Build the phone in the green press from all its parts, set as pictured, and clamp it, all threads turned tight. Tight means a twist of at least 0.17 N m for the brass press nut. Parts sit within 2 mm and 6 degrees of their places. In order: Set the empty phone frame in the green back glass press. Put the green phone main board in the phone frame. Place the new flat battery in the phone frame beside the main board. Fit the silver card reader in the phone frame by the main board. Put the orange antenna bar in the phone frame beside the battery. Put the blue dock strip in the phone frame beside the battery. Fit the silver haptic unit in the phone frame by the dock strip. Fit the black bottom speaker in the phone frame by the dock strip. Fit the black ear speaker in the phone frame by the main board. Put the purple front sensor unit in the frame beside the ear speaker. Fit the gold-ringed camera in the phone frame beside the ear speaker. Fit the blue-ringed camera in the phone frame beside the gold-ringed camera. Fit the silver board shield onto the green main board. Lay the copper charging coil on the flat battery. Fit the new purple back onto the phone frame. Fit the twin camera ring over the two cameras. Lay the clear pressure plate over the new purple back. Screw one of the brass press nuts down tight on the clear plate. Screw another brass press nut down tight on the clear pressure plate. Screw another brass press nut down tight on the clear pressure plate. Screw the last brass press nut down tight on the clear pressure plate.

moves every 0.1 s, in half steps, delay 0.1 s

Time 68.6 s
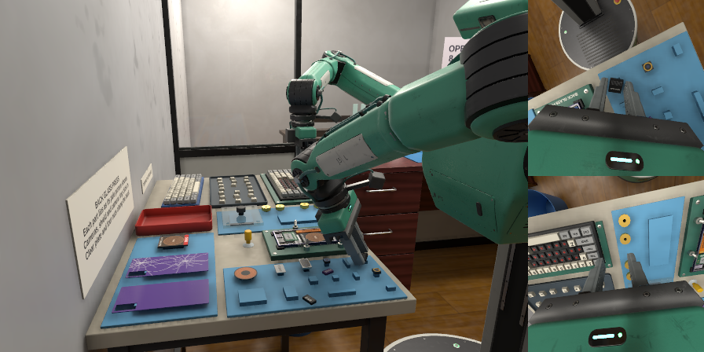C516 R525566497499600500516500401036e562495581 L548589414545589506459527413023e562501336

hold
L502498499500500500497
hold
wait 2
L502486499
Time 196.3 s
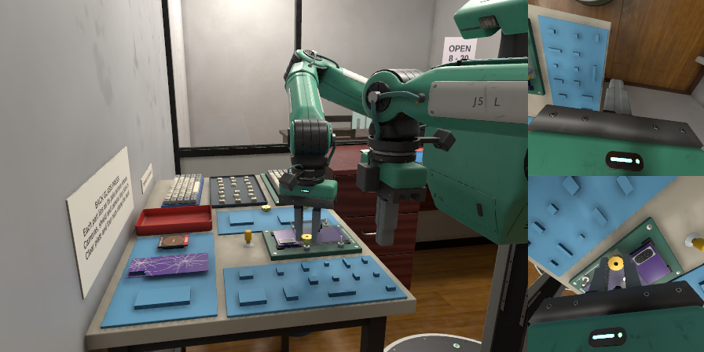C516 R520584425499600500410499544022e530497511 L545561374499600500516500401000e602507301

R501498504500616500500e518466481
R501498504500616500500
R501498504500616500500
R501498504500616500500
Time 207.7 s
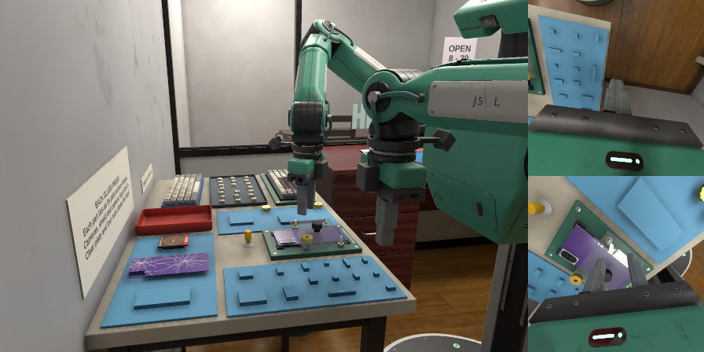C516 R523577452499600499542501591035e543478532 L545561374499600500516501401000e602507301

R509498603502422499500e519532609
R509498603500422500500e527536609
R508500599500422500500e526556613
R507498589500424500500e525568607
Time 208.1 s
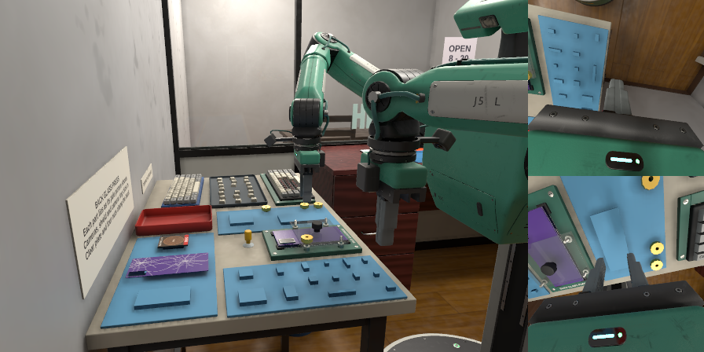C516 R525577474499600499486500599035e549484556 L545561374499600500516501401000e602507301

R505502573500432500500
R504508553502448499500
R504520532502468499500
R504532514500486500500
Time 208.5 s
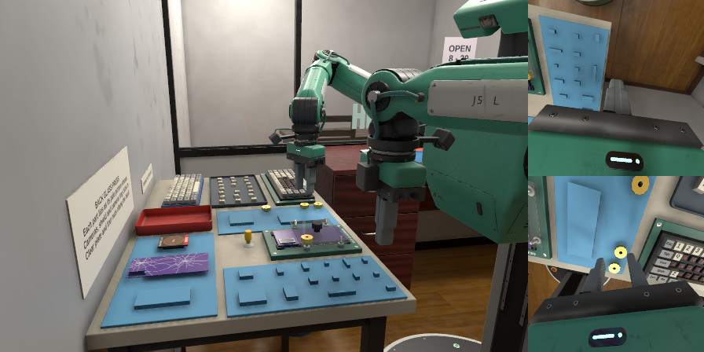C516 R526578490499600499442500582035e554495574 L545561375499600500516500401000e602507301

R501536504
R502530499
R502518499e489518497
Re494514500
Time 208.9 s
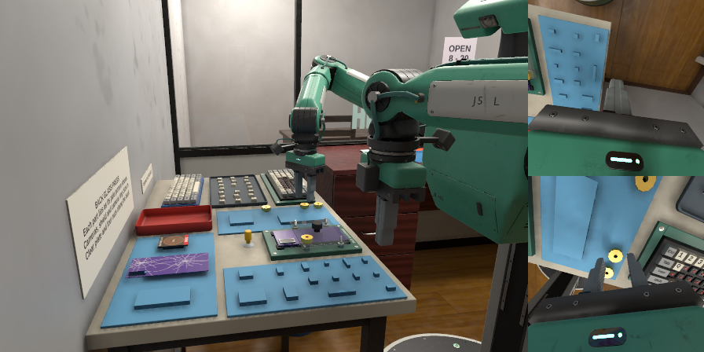C516 R526585492500600499437500578035e553499575 L545561374499600500516500401000e602507301

hold
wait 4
R502500499
hold
R502498499
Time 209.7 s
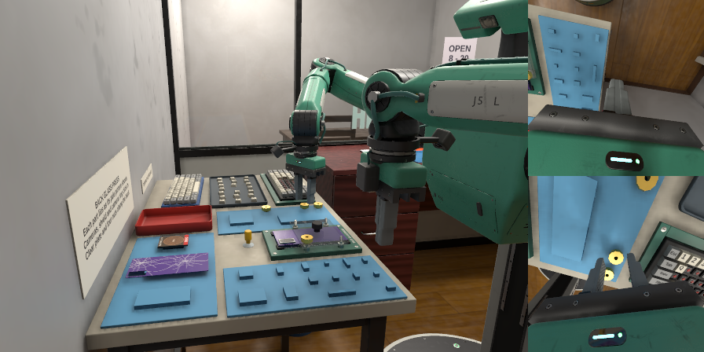C516 R526586491499600499437500578035e553501575 L545561374499600500516500401000e602507301

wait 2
R502500501501482502496
R501502502501464502500
R501504502502462499500
R501504502502470499500
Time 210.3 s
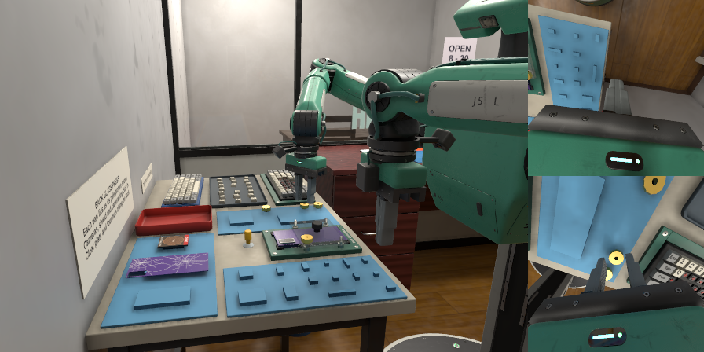C516 R526586491499600500428499569031e552502576 L545561374499600500516500401000e602507301

R502510499500482500500
R502518499
R502520501
R502516501
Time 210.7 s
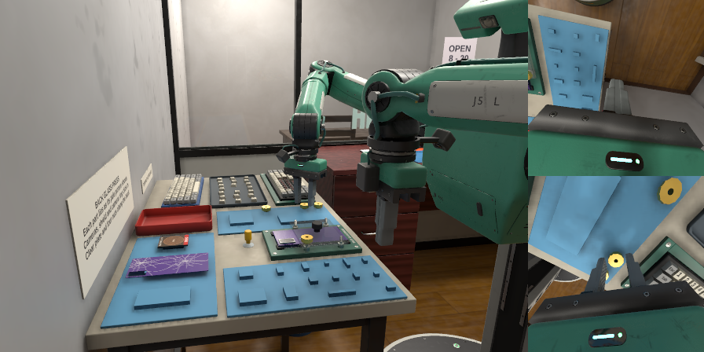C516 R526589491499600500419499558031e551504575 L545561374499600500516500401000e602507301

hold
R500500500501500502488
R500498500
hold
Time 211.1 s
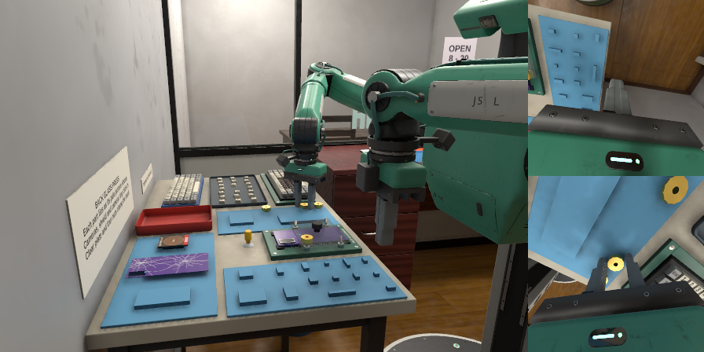C516 R526591491499600500419499558024e551504575 L545561374499600500516500401000e602507301

hold
R502498501500500500494
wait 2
R502486499
R502470499e506486500
R502454499e513476503
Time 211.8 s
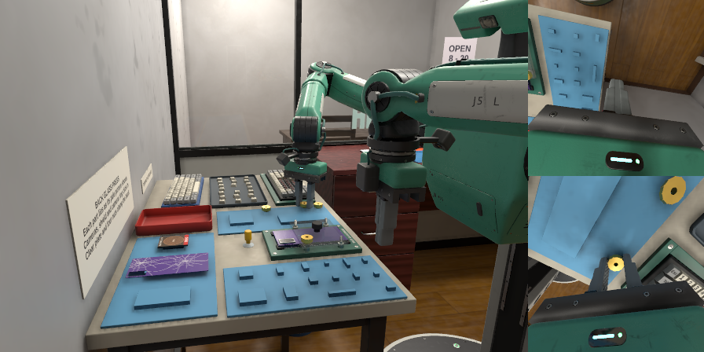C516 R526589491499600501419499558024e551504575 L545561374499600500516500401000e602507301

R504448499500494500500
R502458493500478500500
R503476489500460500500
R507490480499436498500
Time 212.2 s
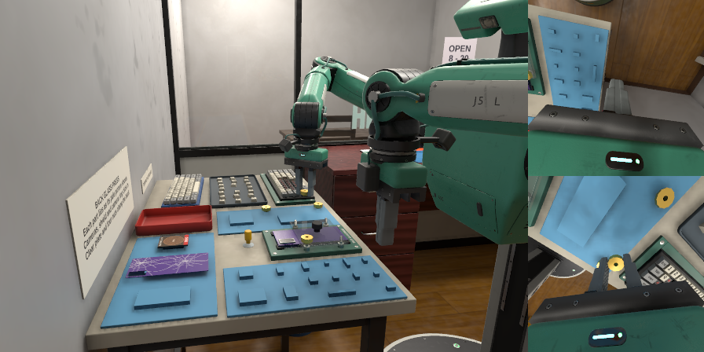C516 R526581490498600500413498549024e553500576 L545561374499600500516500401000e602507301

R509496473500416500500e480502478
R512498466500404500500e476500471
R512500461500398500500e473504468
R514500459500398500500e472508466
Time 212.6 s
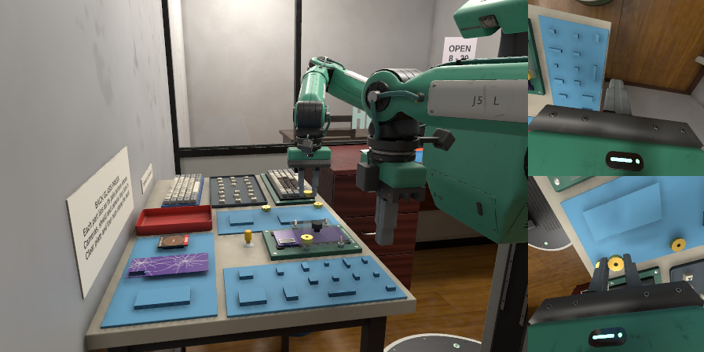C516 R528580484499600500401499490024e550500572 L545561374499600500516500401000e602507301

R513498457500398500500e472508464
R513498457499396498500e471508462
R512498460499396498500e472510464
R512498460498396501500e474512464
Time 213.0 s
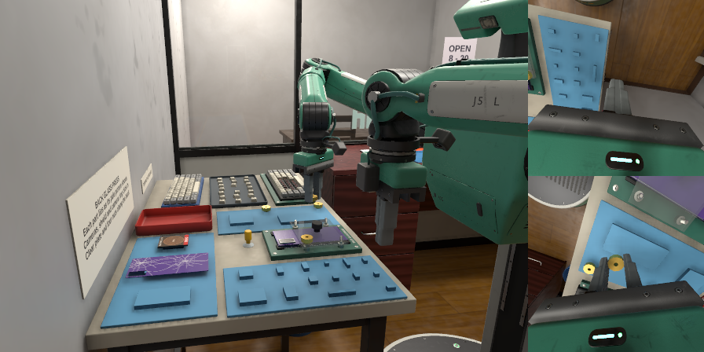C516 R530580475499600500435500424024e544502564 L545561374499600500516500401000e602507301

R514498459498396501500e476512463
R514498459498396501500e476516463
R514498459500398500500e475514461
R511498458500396500500e475514461
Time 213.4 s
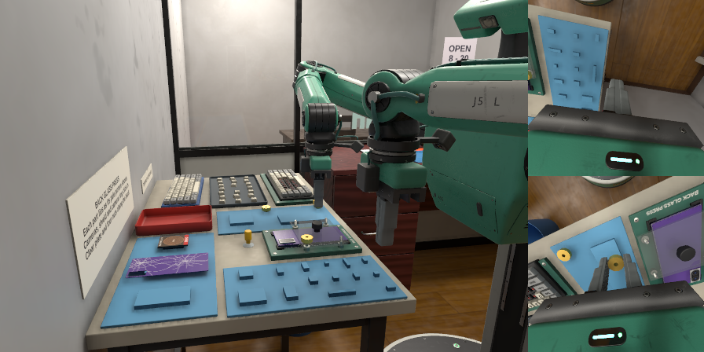C516 R532580466499600500504500400024e538504557 L545561374499600500516500401000e602507301

R512500460500396500500e477514459
R511500464498398501500e481516466
R512498466498400501500e483516467
R509498473499412502500e486514473
